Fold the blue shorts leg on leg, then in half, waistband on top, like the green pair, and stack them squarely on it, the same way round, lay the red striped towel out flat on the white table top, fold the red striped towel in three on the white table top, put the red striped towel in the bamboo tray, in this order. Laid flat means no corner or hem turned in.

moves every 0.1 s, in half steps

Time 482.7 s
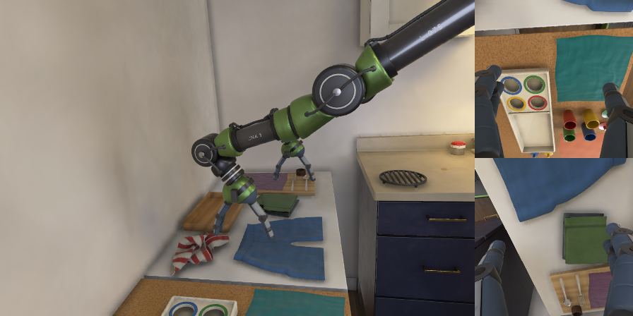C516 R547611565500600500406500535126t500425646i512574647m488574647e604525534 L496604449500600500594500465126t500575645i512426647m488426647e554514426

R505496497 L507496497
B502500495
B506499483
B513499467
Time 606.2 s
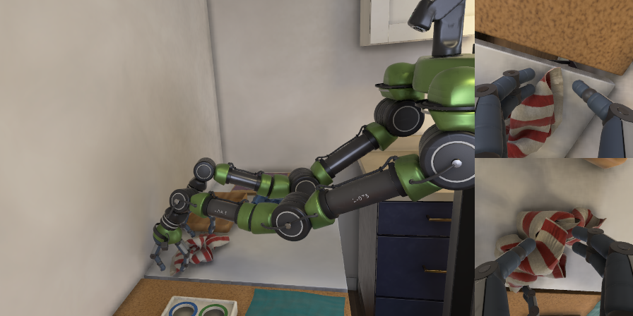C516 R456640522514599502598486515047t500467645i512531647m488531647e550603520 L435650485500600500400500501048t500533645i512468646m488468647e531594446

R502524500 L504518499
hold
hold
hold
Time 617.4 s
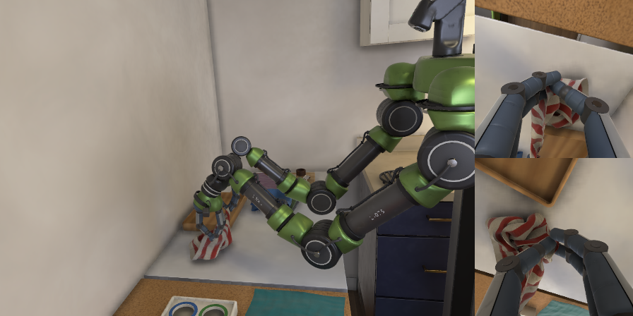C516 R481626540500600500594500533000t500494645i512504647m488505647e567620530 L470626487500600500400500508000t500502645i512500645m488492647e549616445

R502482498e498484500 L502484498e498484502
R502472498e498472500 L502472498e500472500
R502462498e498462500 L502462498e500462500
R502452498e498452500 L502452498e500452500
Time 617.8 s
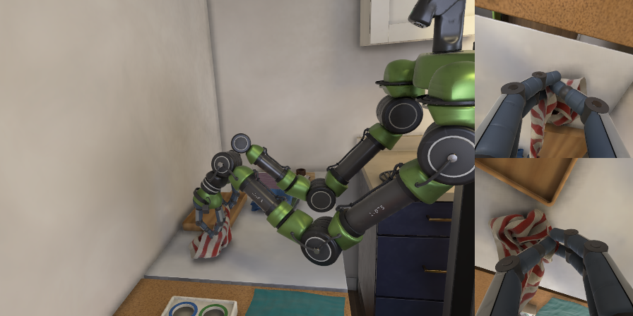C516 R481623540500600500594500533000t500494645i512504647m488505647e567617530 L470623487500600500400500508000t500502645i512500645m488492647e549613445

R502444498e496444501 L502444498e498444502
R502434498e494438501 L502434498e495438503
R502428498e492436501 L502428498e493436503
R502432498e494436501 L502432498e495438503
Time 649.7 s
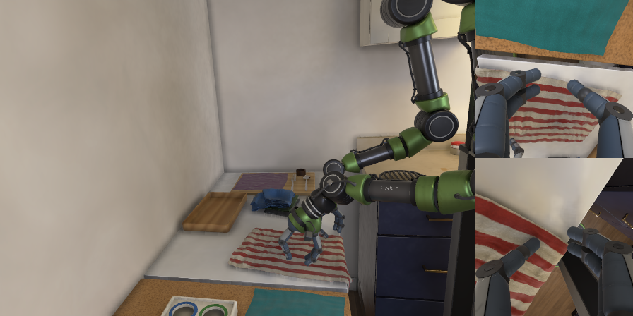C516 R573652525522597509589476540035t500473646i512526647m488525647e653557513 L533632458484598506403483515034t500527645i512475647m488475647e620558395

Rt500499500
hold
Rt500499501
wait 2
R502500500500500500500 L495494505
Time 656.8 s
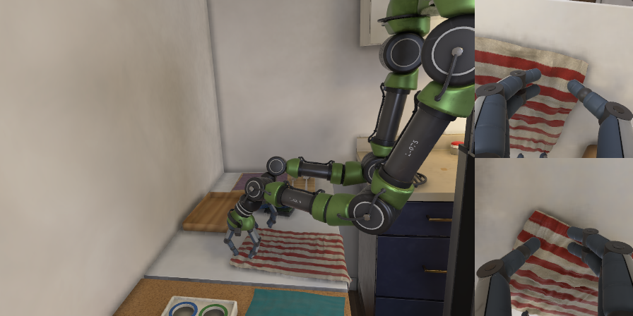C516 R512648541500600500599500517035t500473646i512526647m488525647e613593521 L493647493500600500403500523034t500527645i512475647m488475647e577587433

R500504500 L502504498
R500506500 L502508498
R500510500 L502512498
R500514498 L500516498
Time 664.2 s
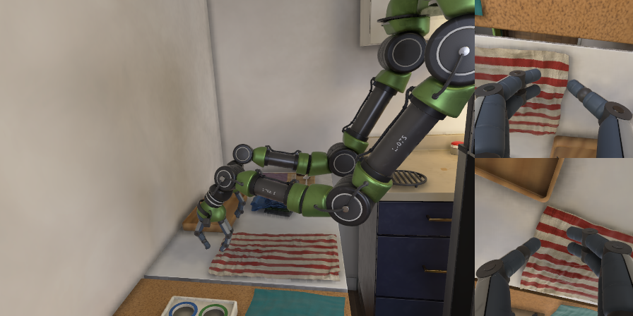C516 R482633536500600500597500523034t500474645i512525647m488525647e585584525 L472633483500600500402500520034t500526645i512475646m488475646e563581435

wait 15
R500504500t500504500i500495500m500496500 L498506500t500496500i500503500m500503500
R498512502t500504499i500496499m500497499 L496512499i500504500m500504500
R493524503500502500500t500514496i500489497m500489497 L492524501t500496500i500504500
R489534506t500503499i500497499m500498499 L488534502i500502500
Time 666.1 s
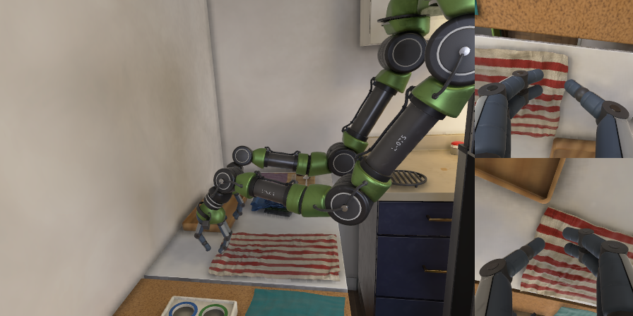C516 R482635537500600500597500523019t500482643i512518645m488519645e584584525 L471635483500600500402500520026t500522645i512479646m488479646e562581435

R487542506t500509497i500492498m500492498 L485542504t500490497i500507498m500507498
R487546508500504500500t500496502i500503501m500502501 L485546504t500497500i500502500m500501500
R487546506t500496502 L488546502t500493498i500506499m500505499
R491546505502504500500m500504502 L492546501t500504501i500498501m500498501
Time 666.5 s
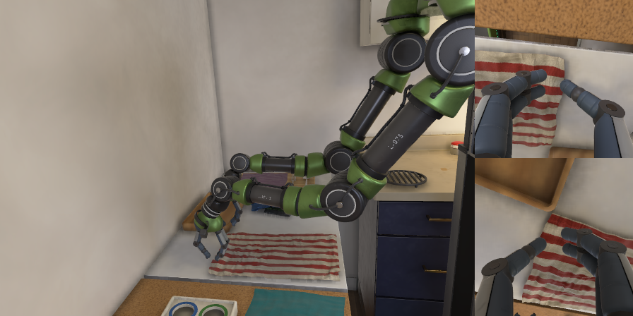C516 R479642538501600500598499521021t500481645i512518646m488519646e582583526 L468642484501600500402501520016t500516644i512483645m488483645e560579436

R495542503i500502501m500502501 L494542501t500504501m500498501
R498540502 L498540500
R500536500500502502500 L500538500
R502536498 L502536498
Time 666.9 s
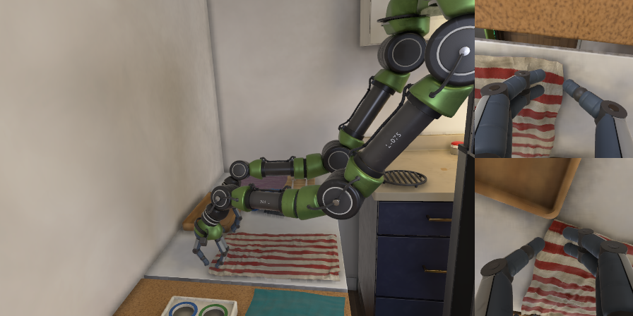C516 R479649538500600500598500520023t500479645i512520647m488520646e580582526 L467649484500600500402500520023t500520645i512481646m488480646e558577437

R502532498 L502530498
R502526498 L502526498
R502520500 L502520498
R502516498 L500516500
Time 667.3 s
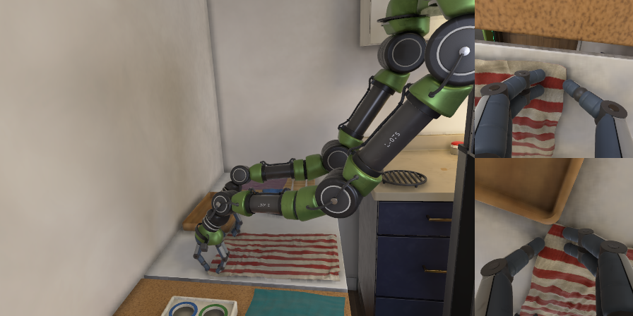C516 R479653538500600500598500520023t500479645i512520647m488520646e580581526 L468653484500600500402500520023t500521645i512481646m488480646e557577438

R502510498
R502506498 L502506498
hold
L502506498i500499501
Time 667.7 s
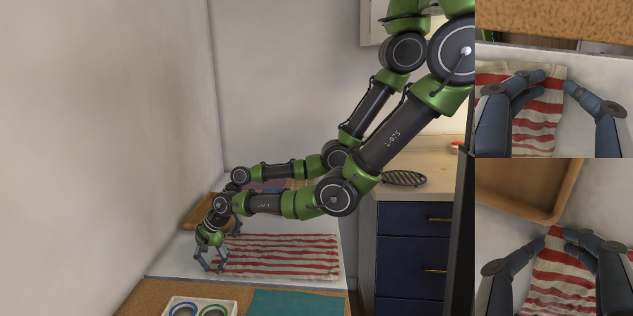C516 R479654538500600500598500520023t500479645i512519646m488520646e580581526 L467654484500600500402500520023t500521645i512481646m488481646e557576438

Lm500499501
Li500498501
Ri500501501
Li500498501
Rt500504501i500497501m500497501 Lt500497501i500503501m500503501
Rt500504500i500496500m500496500 L507506497t500496500m500505500
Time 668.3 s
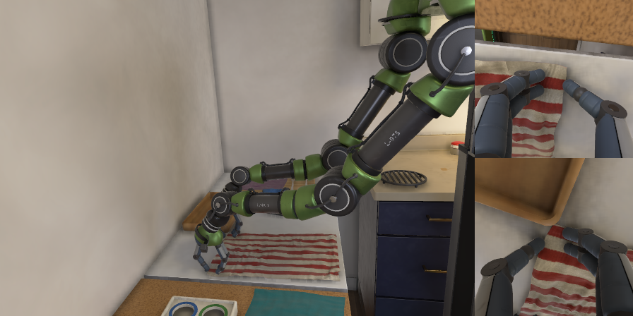C516 R479654538500600500598500520022t500480645i512519646m488520646e579581526 L467653484500600500402500520023t500520645i512481646m488480647e556576438

R506506499t500505500i500496500m500495500 Lt500495500i500504500
R508506499t500506500i500495500m500495500 L509506497t500495500i500505500m500505500
R510504502m500496500 L509506495t500495500m500505500
R510504502t500505500i500496500m500496500 L511506496t500495500i500504500
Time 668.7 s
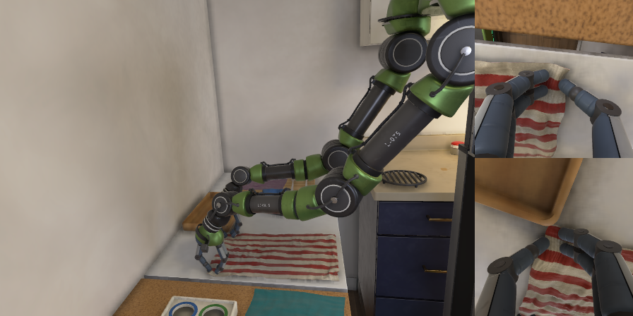C516 R479654538500600500598500520010t500486646i512514646m488514646e580581526 L468654484500600500402500520011t500514645i512486646m488486646e557577438

R512506500t500506500i500496501m500496501 L513506496t500495500i500504500m500505500
R512504500i500496501m500496501 L513506496t500495500m500504500
R512506500t500505500i500496500m500495500 L511506496t500495500i500503501m500504500
R510506502t500505500i500495500m500495500 L511506496t500495500i500503501m500504500
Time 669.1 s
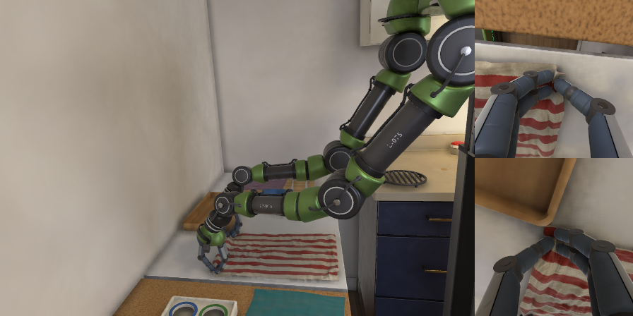C516 R480654539500600500598500520000t500492646i512508646m488509647e581582526 L469654484500600500402500520000t500508645i512491646m488491646e559578437

R510506502t500506500i500495500m500495500 L511506496t500495500i500503500m500504500
Rt500506500m500495500 Lt500495500i500504500m500505500
Ri500495500m500494500 Lt500499499i500505500m500506500
Rt500503499i500497500m500496499 Lm500506499
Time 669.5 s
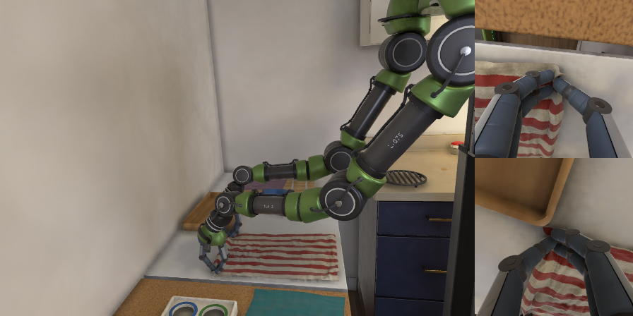C516 R480653539499600500598501520000t500495647i512505647m488506648e582583526 L469653484499600500402499520000t500508647i512493647m488493648e559578437

R508508499t500515492i500490495m500489494 Li500506500m500502499
Rt500526484i500482490m500480489 Li500504500m500502499
Rt500533477i500476486m500474485 Lt500485493i500509495m500510495
Ri500478487 Lt500475486i500516490m500519490
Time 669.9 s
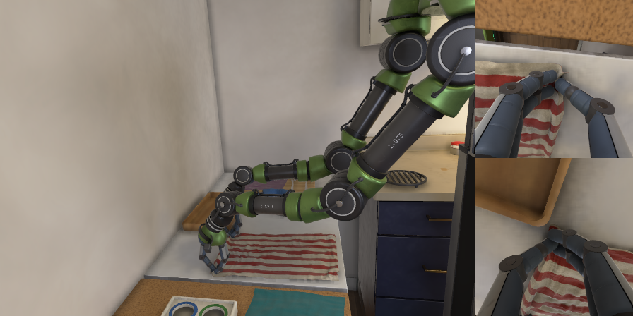C516 R481654539499600500598501520000t500498645i512501645m488505647e582583526 L470653484500600500402500520000t500510646i512496647m488494647e560578437

Lt500467479i500523486m500525486
Rt500529480
Li500523487
Lt500470481
hold
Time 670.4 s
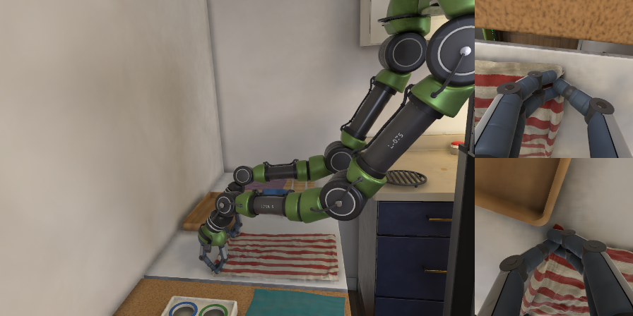C516 R481654539499600500598501520000t500499645i512500645m488505647e582583526 L470654484500600500402500520000t500508645i512495646m488500644e559578437

R504504501
R506498501 L505498495
R506488501502500500500 L507490495500500502500
R508474499501498504500 L509476495499500504500
R510462500503498507500 L509462495501500506500
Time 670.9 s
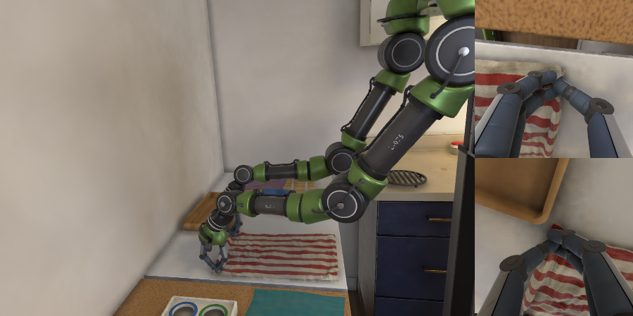C516 R481652539499600500598501520000t500499645i512500645m488505647e583583526 L470652484499600500402499520000t500507645i512495646m488500644e561579436

R514452498503498509500 L513454494501500508500
R519452497503498509500 L517452493501500508500
R521452497503498509500 L519454493501500508500
R523456496 L524456492501500508500
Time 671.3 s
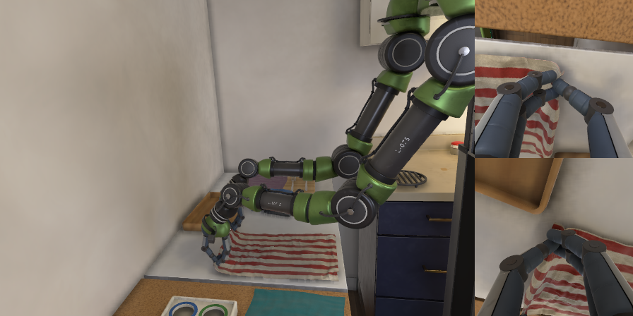C516 R484645538494600501598505521000t500499645i512500645m488505647e589586525 L472645483494600501402494521000t500507645i512495646m488502644e566582434

R527458496503498507500 L526458490503500509500
R531460495503498507500 L530460491
R531466495501498506500 L528466490501500506500
R527472496501498506500 L526472492
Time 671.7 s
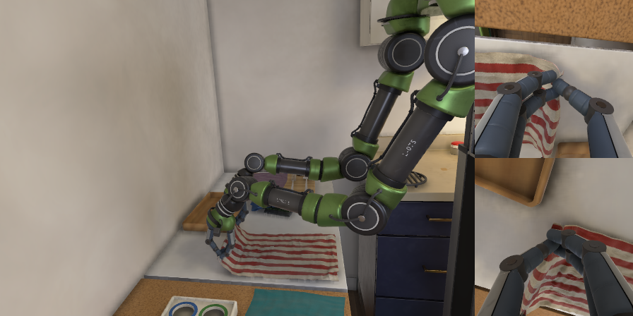C516 R487639537491600502597509522000t500499645i512500645m488505647e594588524 L476639482491600502403490521000t500507645i512495646m488502644e571586431

hold
R510490500 L511492496500498502500
hold
L503498496
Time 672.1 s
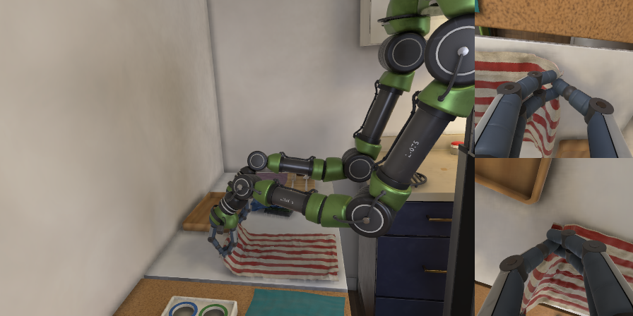C516 R489638537489599502597510523000t500499645i512500645m488505647e597589523 L478638482490599502403489520000t500507645i512495646m488502644e573587430

L503498496500500500500
hold
hold
R506494501 L505496497
R510492500502500502500 L509494497500500502500
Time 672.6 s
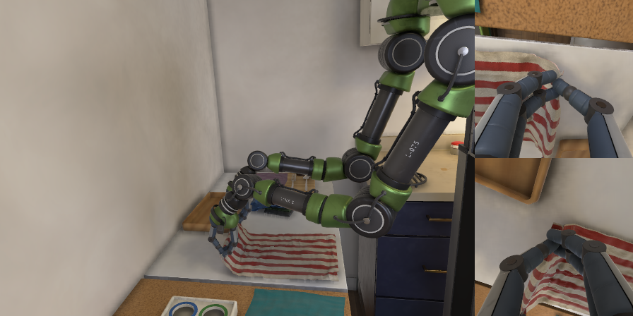C516 R489637537489599502597510523000t500499645i512500645m488505647e597589523 L478637482490599502403489520000t500507645i512495646m488502644e574587430

R518488499 L517490497
R525486498501500504500 L523486496501500504500
R531482495501500504500 L529482495501500506500
R537480494501498506500 L535480494501500506500
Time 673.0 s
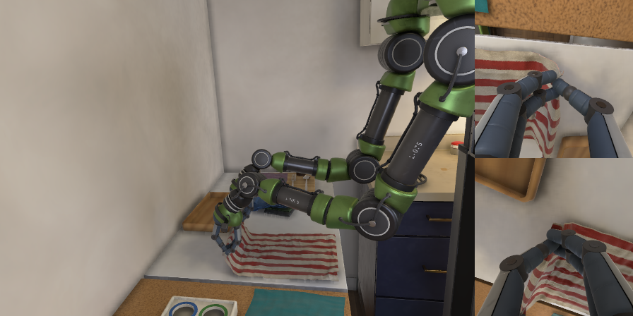C516 R492635536487599503597512523000t500499645i512500645m488505647e601591523 L481636482487599503403487520000t500507645i512495646m488502644e576588429

R544478493503498507500 L544478493501500506500
R550478492503498507500 L548478490501500506500
R554480491503498507500 L553480488501500508500
R557482489503498509500 L557484487501500508500
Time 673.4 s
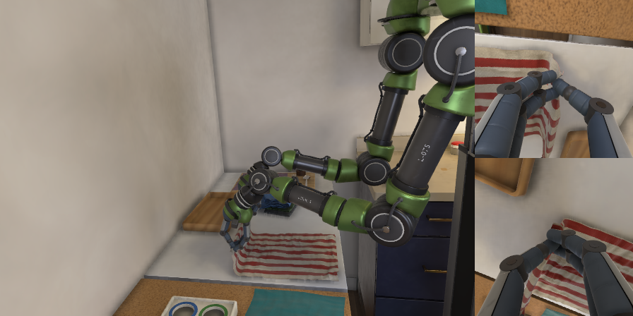C516 R500632535484599504596515524000t500499645i512500645m488505647e609593521 L488632481483599503404483520000t500507645i512495646m488502644e583591425

R559486487503498509500 L559486485503500509500
R561488488503498509500 L561488486503500509500
R563492488501498508500 L561494486503498509500
R563496488501498508500 L561498486501498508500
